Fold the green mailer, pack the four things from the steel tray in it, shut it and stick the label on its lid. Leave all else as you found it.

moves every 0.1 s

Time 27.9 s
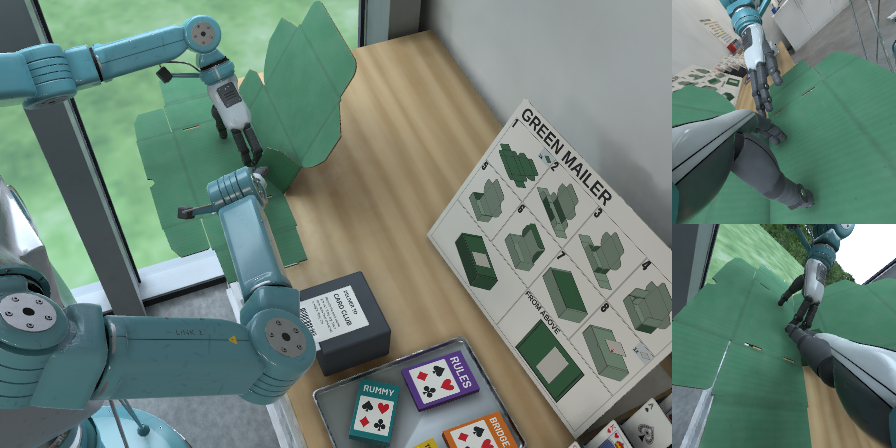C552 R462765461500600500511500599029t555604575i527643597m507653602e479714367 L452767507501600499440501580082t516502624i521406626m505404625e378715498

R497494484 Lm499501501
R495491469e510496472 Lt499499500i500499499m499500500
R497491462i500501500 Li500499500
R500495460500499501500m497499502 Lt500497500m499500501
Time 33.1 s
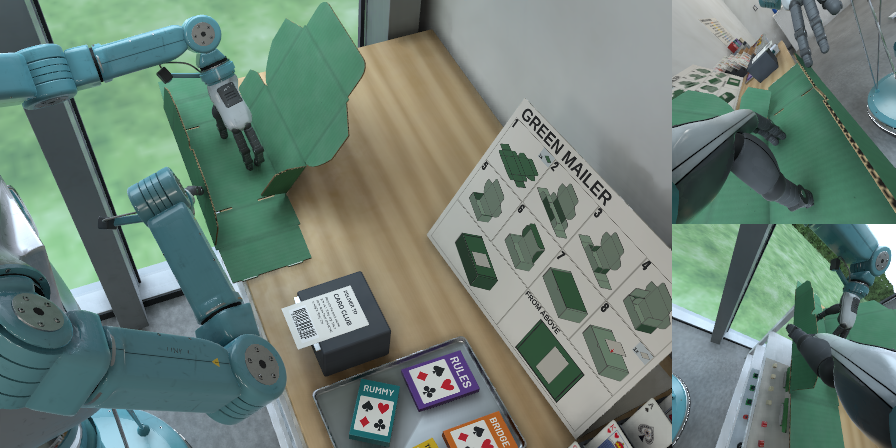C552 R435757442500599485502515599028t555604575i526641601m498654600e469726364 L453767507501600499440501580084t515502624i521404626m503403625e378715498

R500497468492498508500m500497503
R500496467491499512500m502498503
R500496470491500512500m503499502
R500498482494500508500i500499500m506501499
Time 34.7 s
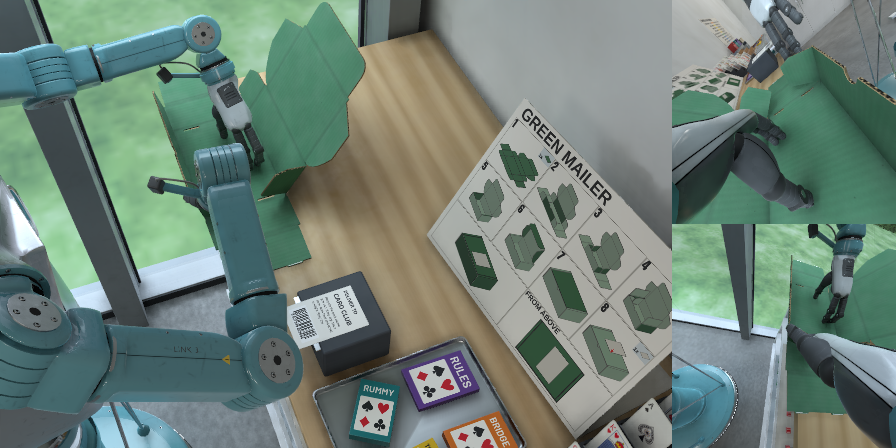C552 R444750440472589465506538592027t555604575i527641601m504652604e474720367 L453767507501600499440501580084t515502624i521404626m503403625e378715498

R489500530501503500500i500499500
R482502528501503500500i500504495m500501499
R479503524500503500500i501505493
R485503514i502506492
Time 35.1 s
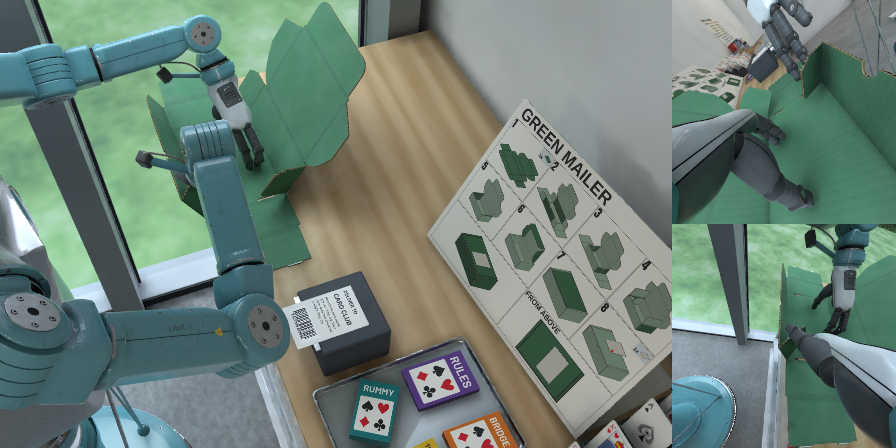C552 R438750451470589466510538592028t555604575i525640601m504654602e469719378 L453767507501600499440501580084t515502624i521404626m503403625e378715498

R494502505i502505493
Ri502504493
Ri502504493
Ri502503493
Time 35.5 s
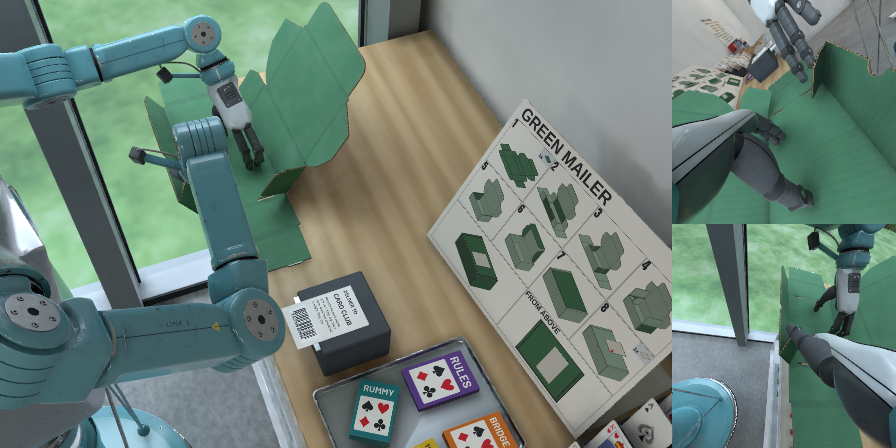C552 R436751452470589467511538592029t555604575i526642598m504654602e468719379 L453767507501600499440501580084t515502624i521404626m503403625e378715498

hold
Ri501500497
R503500498500499500500i500499498
R515499486500498500500i500500498
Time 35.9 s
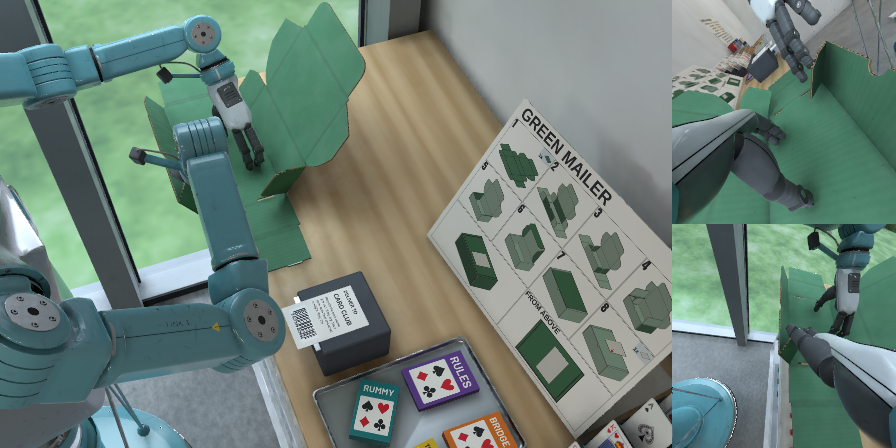C552 R436751452470589467510538592030t555604575i527644593m504654602e468719379 L453767507501600499440501580084t515502624i521404626m503403625e378715498

R526498472501496499500
R524504463505493496500i500501500
R516511461509491493500i500499504e514505448
R505519464513492490500e507508444
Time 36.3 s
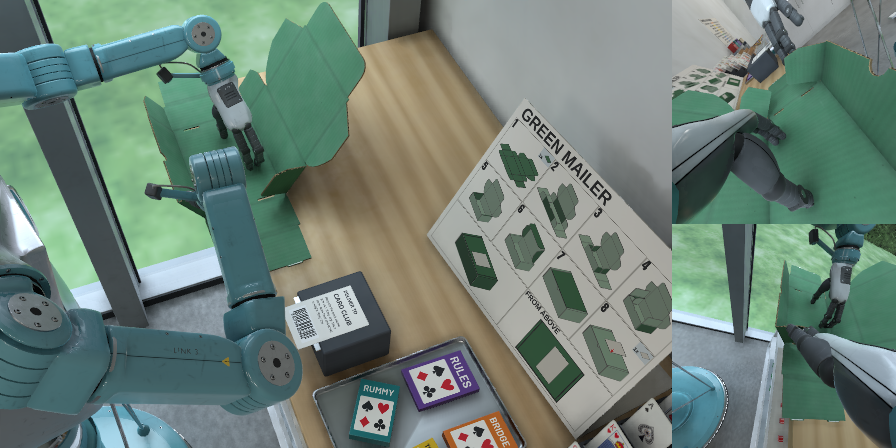C552 R446753438478593471504530595030t555604575i527645592m504654602e475721362 L453767507501600499440501580084t515502624i521404626m503403625e378715498

R498523468517493489500i499498504
R491527473519494488500i499498504
R488530477521496487500
R488533482522496487500i500500501
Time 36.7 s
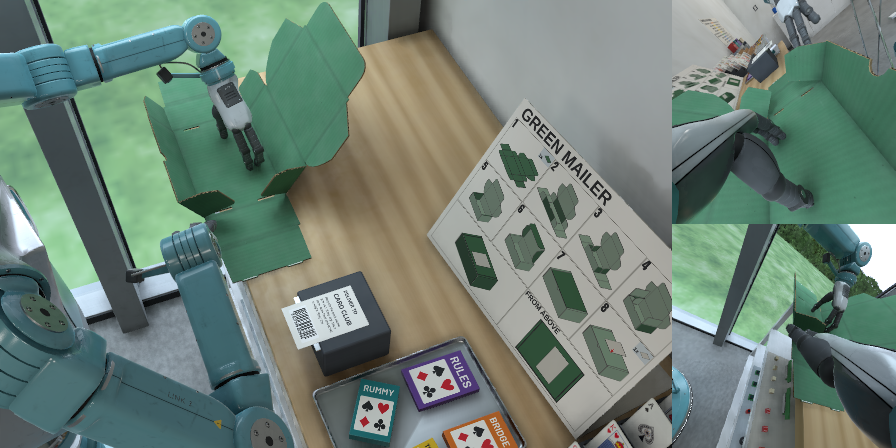C552 R443764427498600498499502600029t555604575i526643597m504654602e471726337 L453767507501600499440501580084t515502624i521404626m503403625e378715498

R491535487522497486500
R493538493521500485500
R493541499520504485500
R496544505519506485500
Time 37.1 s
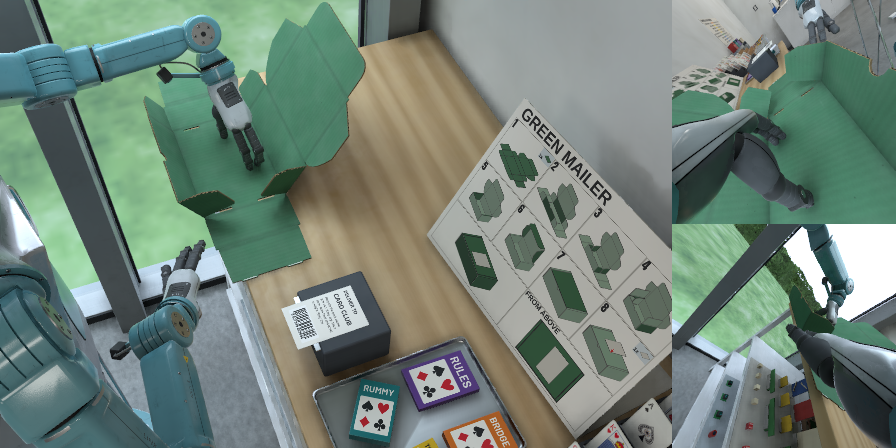C552 R441779424518594528496472596029t555604575i527643597m504654602e454732319 L453767507501600499440501580084t515502624i521404626m503403625e378715498

R500543509517506485500
R509529510510504490500e446519500
R518512512504503495500e479510509
R525502515501503497500e504505514
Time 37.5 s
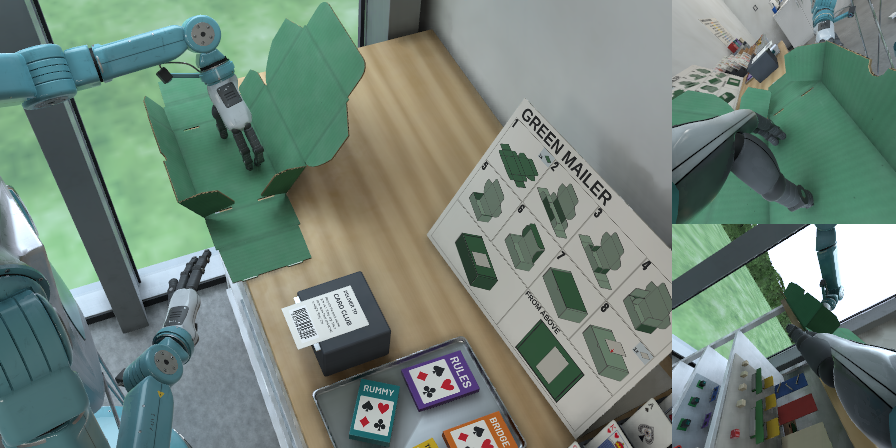C552 R444790429533585541496458591029t555604575i527643597m504654602e435740318 L453767507501600499440501580084t515502624i521404626m503403625e378715498

R525497515500503498500
R517487510500501499500
R511476506499498499500
R512469508496495500500
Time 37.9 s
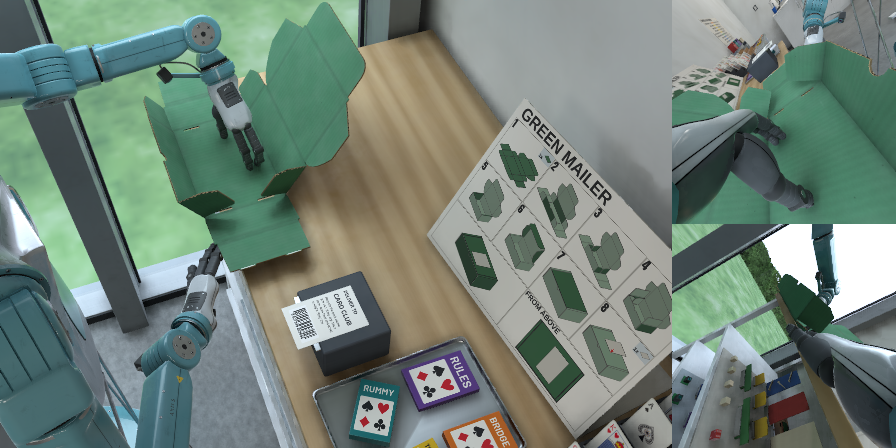C552 R451785433536584540496458591029t555604575i527643597m505653602e443739321 L453767507501600499440501580084t515502624i521404626m503403625e378715498

R516466512493493501500
R517467518490492502500
R516469522489492504500
R512473524488492507500m499503496
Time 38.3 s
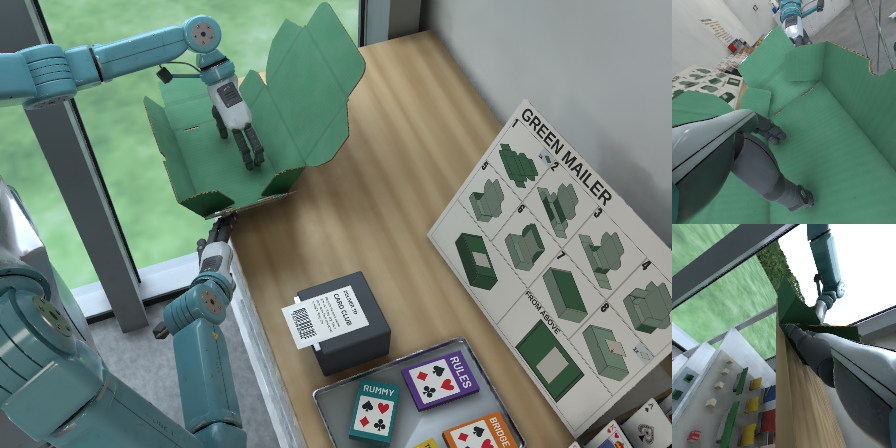C552 R458772439530590533486470594028t555604575i527643597m505651605e465730330 L453767507501600499440501580084t515503624i521404626m503403625e378715498

R508478523489493509500
R503486516493495507500m498505494
R500496505497499504500
R497506489501503507500m499505494
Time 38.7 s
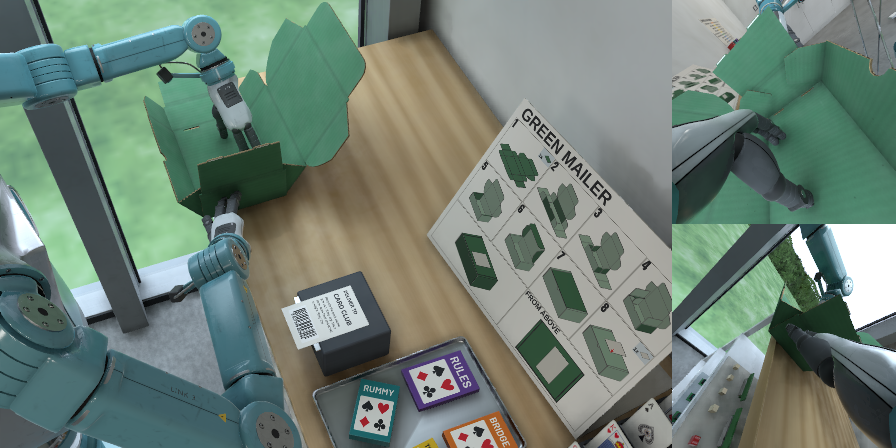C552 R459767444520595524482480596029t555604575i527643597m504652603e474723340 L453767507501600499440501580084t516503624i521404626m503403625e378715498

R494513474504507512500
R494511464501508514500m501503497
R495504460496508514500m501502498
R500496461494510514500m501501500
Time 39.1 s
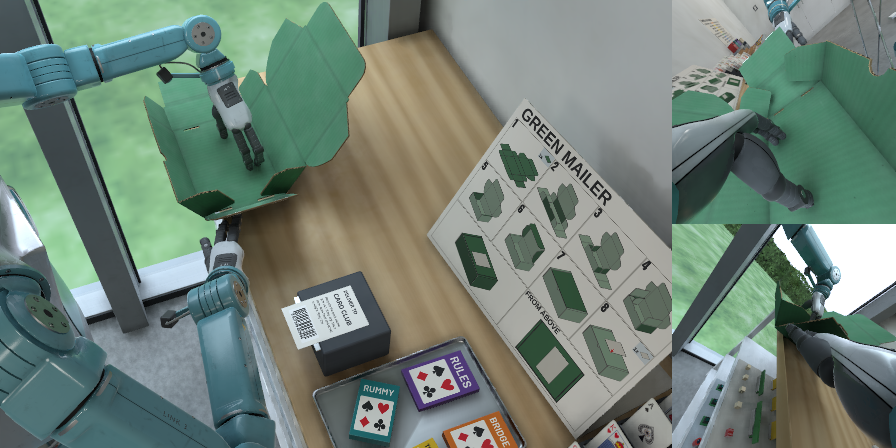C552 R456770430505597523497477597031t555604575i527643597m504656598e471722326 L453767507501600499440501580084t515503624i521404626m503403625e378715498

R505490462493512515500m501498503
R511485465492514515500m501497503
R514483470492514514500m500498502
R510489482494509509500
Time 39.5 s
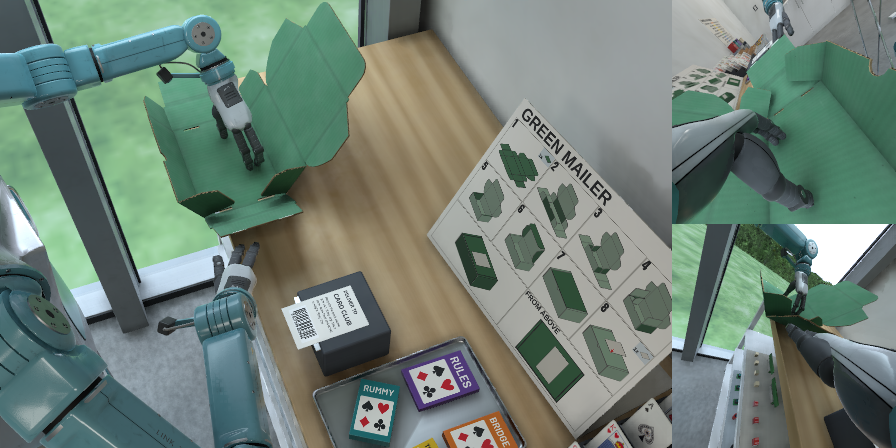C552 R459764415488598514520489597029t555604575i527643597m504654602e473713313 L453767507501600499440501580084t515503624i521404626m503403625e378715498

R504496494m500500501
Rm500499501
R501500501500500500500m500499501
hold
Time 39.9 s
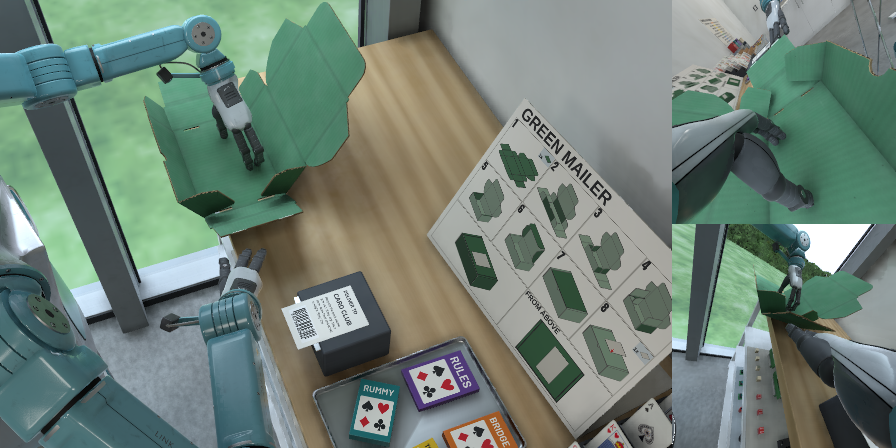C552 R460763413485598512523491597029t555604575i527643597m504653603e473711312 L453767507501600499440501580084t515503624i521404626m503403625e378715498

R501501501500501501500 L497506500501497502500t500500501
R505499505503506504500 L494495499501487502500m501500501
R509495510506511507500 L490482497501476501500t500502500i500499499m501499500
R510493511508513509500e497502498 L489471495500470500500t500504500i500496500m500496500
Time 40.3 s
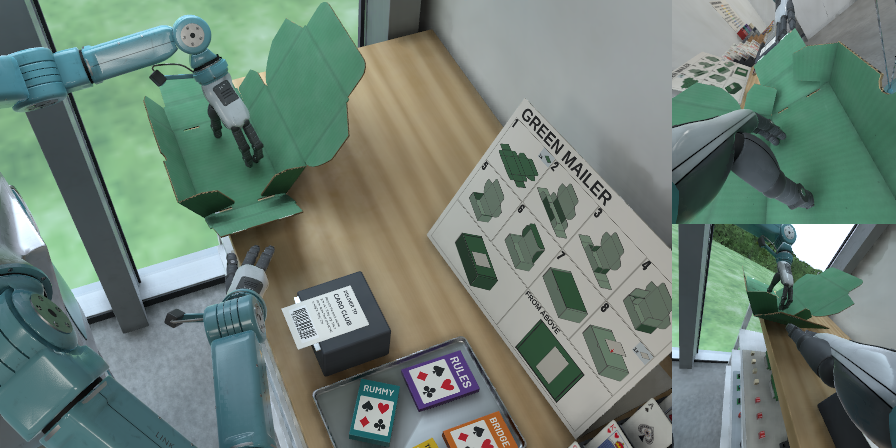C552 R462762415481597518531489594029t555604575i527643597m504653602e472712312 L451764507500600500427500568085t515503625i521404626m504403626e370718500

R511494511508513509500e496503498 L489470494499469501500
R512495511508514509500e494506499 L489475495498471503500t500504500i500496500m500495500
R511495511508514509500 L487480495496472505500t500503500i500498500
R510495511508514509500 L485485496493474508500
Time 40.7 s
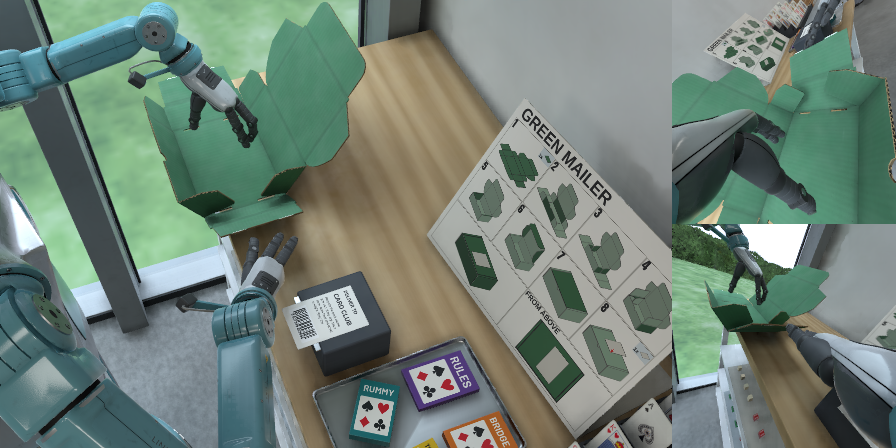C552 R466759421473590533551484584029t555604575i527643597m504653602e470714311 L446752504497600497405498531095t515508624i521398626m504398625e357720501

R510494511508514509500 L484489496490476510500t500502499i500498499m500498500
R510494512508513509500 L484492496488476511500
R510495511508513509500 L483494496488476511500t500502500i500496499m500498500
R510495511508514509500 L483496496489477511500
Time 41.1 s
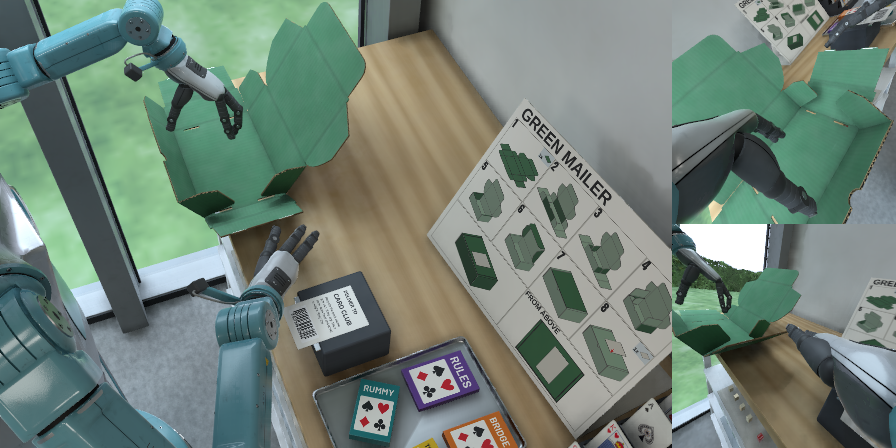C552 R471756426469581549569483571029t555604575i527643597m504653602e466719312 L438748502486597479401485497096t515510623i521400626m504396625e354720502

R509495511508514509500 L483497497489477511500t500501500
R509495512508513509500 L483500497489477512500i500497499m500498500
R510495512508513509500 L484506497489478511500t500501500
R510495511507514509500 L489519497493486507500m500499500
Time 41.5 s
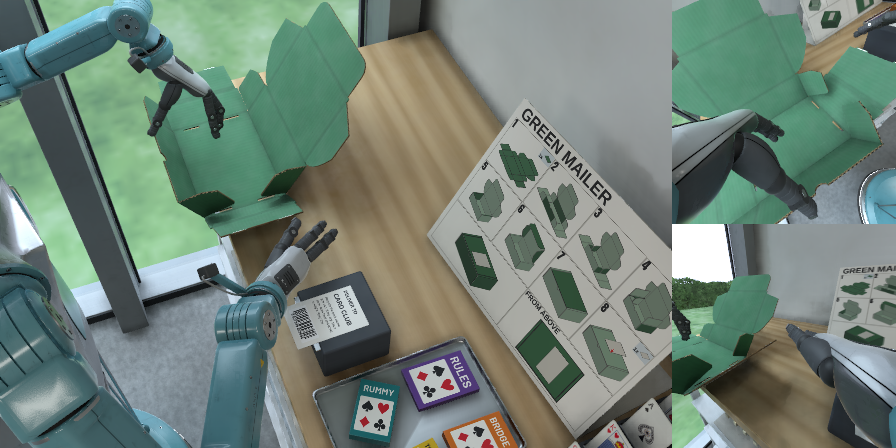C552 R475753432470570564583486554029t555604575i527643597m504653602e459727315 L431748499482589458411467469096t515511623i521396625m504394625e350721502

R509495511507514509500 L494531498497494503500
R509495512508514509500 L497533499
R508495511508513509500 L499527500
R505497507505508506500 L500516500
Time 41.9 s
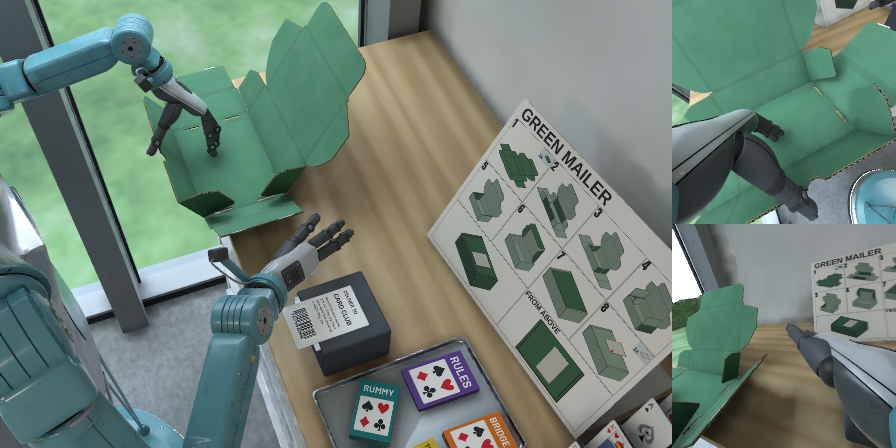C552 R479751437475559577594494535029t555604575i527643597m504653602e450736321 L429760499482587455414464465096t515512623i521395625m504395625e347725498

hold
hold
Lt500499500m499497500
Lm499496500
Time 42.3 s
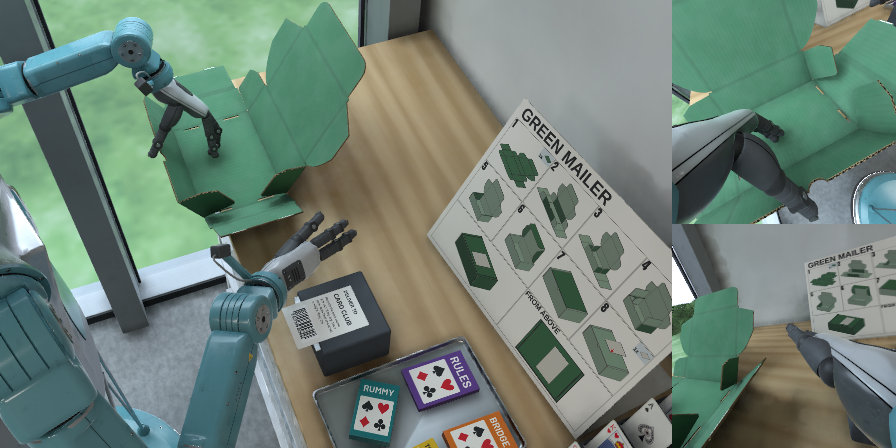C552 R479750438476557579595495532029t555604575i527643597m504653602e449737322 L429761499483588455413465465096t515513623i521395625m505397625e347725498

Rt511492504i499496505m500498502 Lm499495500
Rt523467520i498488512m500488511
Rt515437538i496473522m500472519 Lm499494500
Rt481413546i496472520m500467518
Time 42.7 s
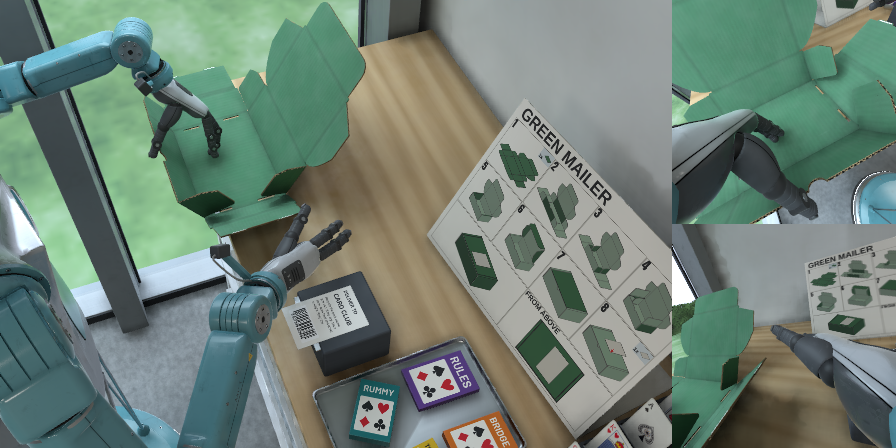C552 R479750437476557579594495532044t575578591i525632609m504642612e449737322 L429761499483588456413465465096t515512623i521395625m505397625e347725498

Rt442411532m500467513 Lm498493500
Rt448441515i498485507m500479506
Rt463468500m500487503
Rt486487497 Lm498492499
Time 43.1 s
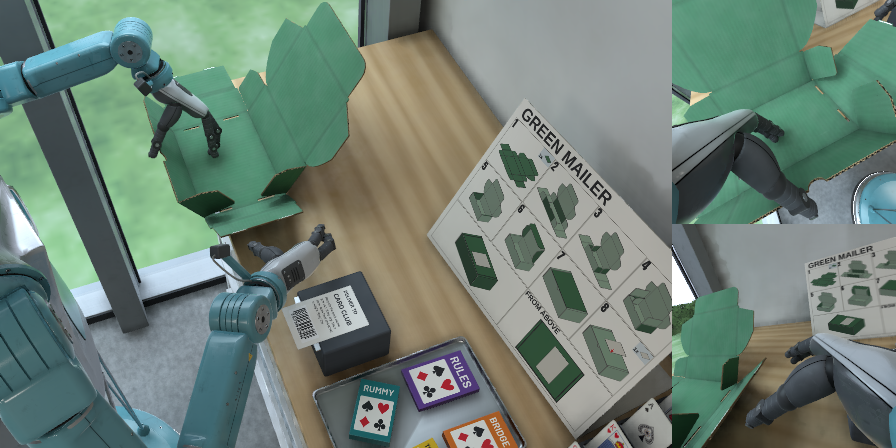C552 R479750437476557579594495532096t523494625i521608623m504609625e449737322 L429761499483588456413466465096t515512623i521395625m504396626e347725498

Rt492494498m500498500
Lm499491499
hold
Lm499491499
Lm498490499
hold
Lm498489498
hold
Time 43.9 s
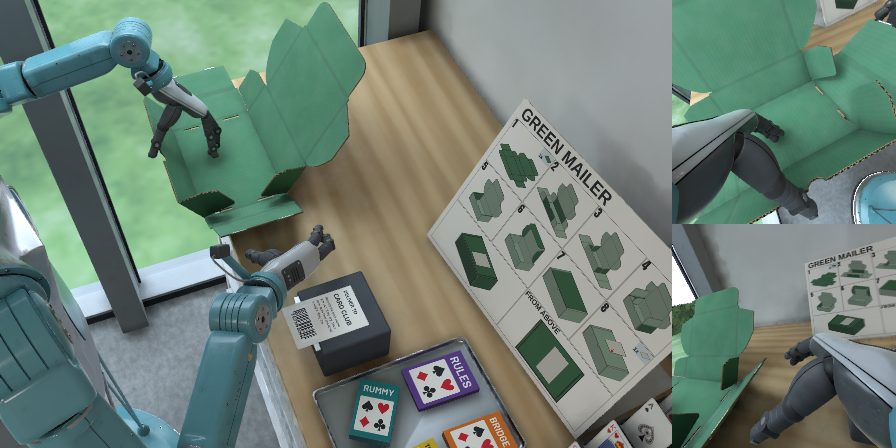C552 R479750437476557579594495532096t515488623i521606624m504606625e449737322 L429761499483588456413465465096t515512623i521395625m504395625e347725498

hold
Lm498489498
Lm498488498
hold
hold
hold
Lm498487498
hold
hold
hold
Lm499487497
hold
Lm499486497
hold
hold
Lm498486497
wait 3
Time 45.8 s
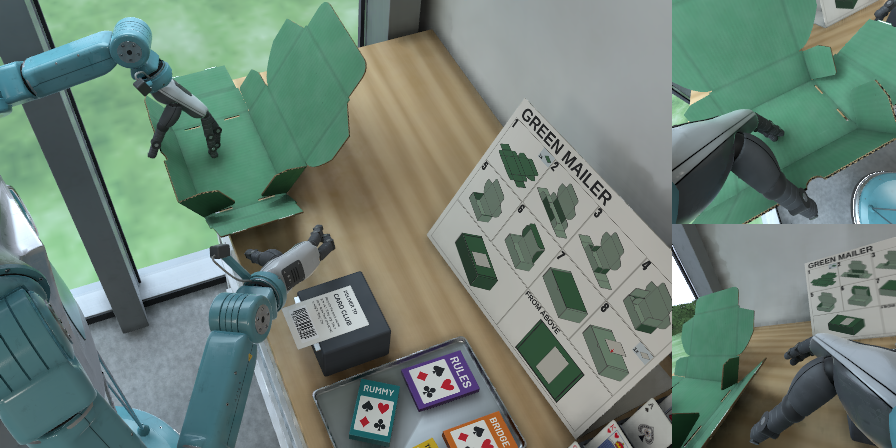C552 R479750437476557579594495532096t515488623i521606624m504606625e449737322 L429761499483588456413465465096t515512623i521395625m504394625e347725498

R509507520502499506500t500504502i500495502m500495500 L501505502499505502500m498487498
R516514539504498512500t500510502i500492502m500498500 L501505504499510502500
R517515547505496515500t500507501i500494501 L502505505499512502500m498488498
R513512544504494514500t500505500i500495500m500495500 L501505505499512502500t500499501m498488498
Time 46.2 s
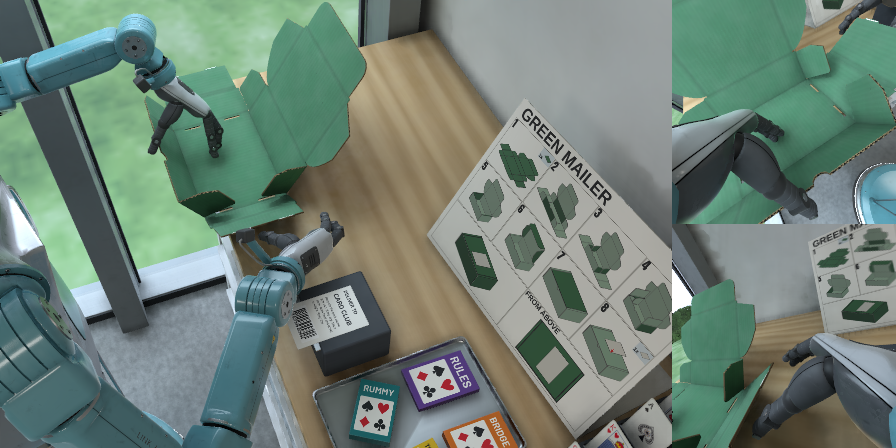C552 R483754450466549580593506536092t515494624i521599626m504604625e455737334 L429761500478588458410465474096t515512623i521395625m504395625e349724499

R507508539501491513500t500502500i500498500m500495500e535482533 L500505505499511503500
R501505535499488512500i500498500 L501505505500511503500i500501500
R499503532498486511500m500497500 L501505505500512502500
R497502531498486511500t500500499 L500506505499512502500t499498501m498489498
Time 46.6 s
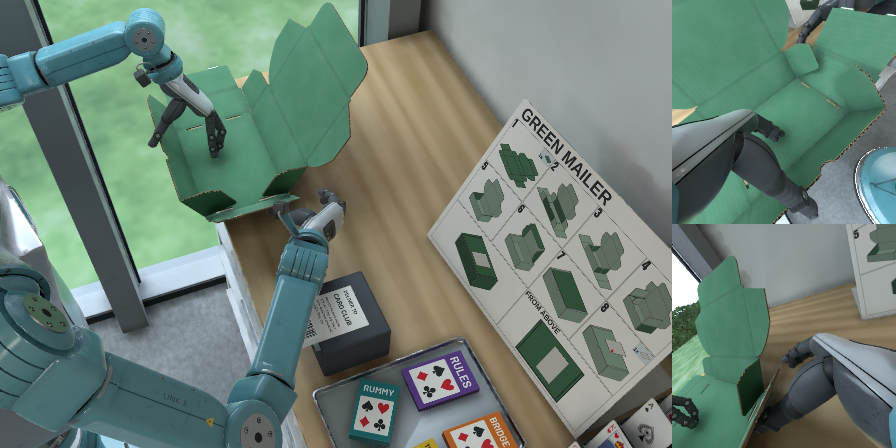C552 R483756465445541573583522550086t515497625i521597626m504599625e470728348 L429760503471588463407464489096t516512623i521399626m504395625e353722501

R496501530497489512500t501509502i500493501m500495500 L501506505499512502500
R494500529497493513500t501520502i500487501m500492500 L501506505500512502500t499497501
R493500529497495513500t501500500i500501500m499500500 L501505505500512503500t498495502i500498500m499497500
R493499527497496512500t501494498i500506499m500503500 L500505505500512503500t498490503i500502501m500502501
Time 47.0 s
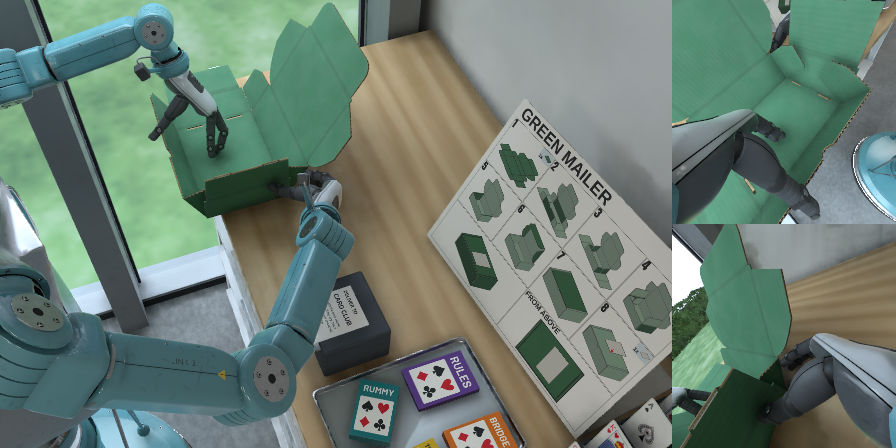C552 R481756477430532564571538559068t514508626i521588626m504592625e472723364 L429760505464588468407464504096t518511623i521400626m504395625e357719502

R490498517498498510500t501487497i500510499 L501506505500513502500t498489503i500503501m500504501
R488497504498501508500t502490498i500504499 L500506504501513501500t497492502i500503501
R487497496498503506500i500501500 L500506504502513501500t495495501i500499500m500501500
R487498496498504505500t502496499 L500506505502514501500t493498500i500497499m500499500
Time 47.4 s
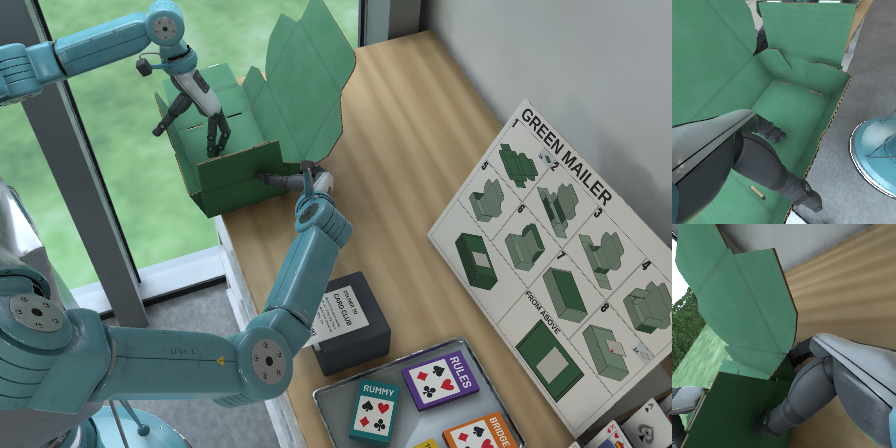C552 R476754480426524563565548558088t514494624i521597625m504597625e471723367 L430760507459588477409463519093t523509624i521403627m504399626e361717503

R486498497499503506500 L500506506501514501500t493499500i500496499
R487497497499504506500t502500500e503501489 L500505505501513501500t493500500i500496499m500496500
R490496499497508506500t502502501i500498500 L500505503500509500500i501495499m500495500
R493496503496513505500t502503501m500499500 Lt493499500m500494500
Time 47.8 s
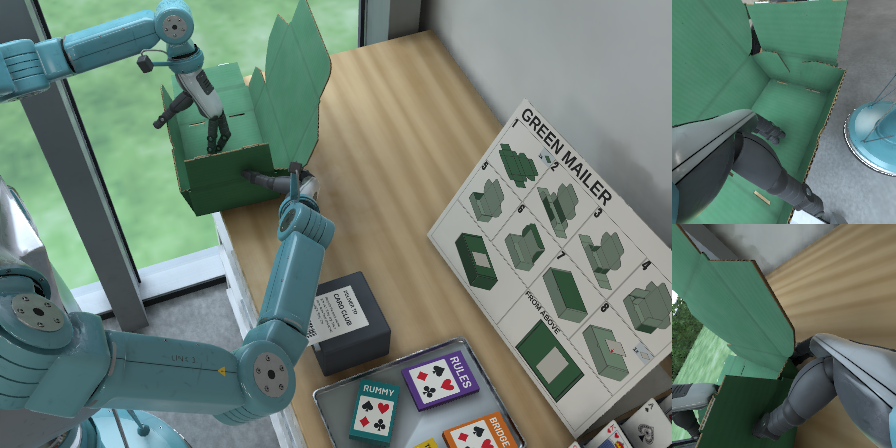C552 R471753478429520568565555552090t515492623i521597625m504598625e472724362 L430761509456589486413462532096t522513623i521399626m504402626e365716503

R494497506496515504500t502504501 Lt494497501
R495498506496516503500t501505501m499500500 Lt494496501i500499500
R495499507496516499500t501508501i500496500m500498500
R495500507495516495500t501515502i500492501m500495500
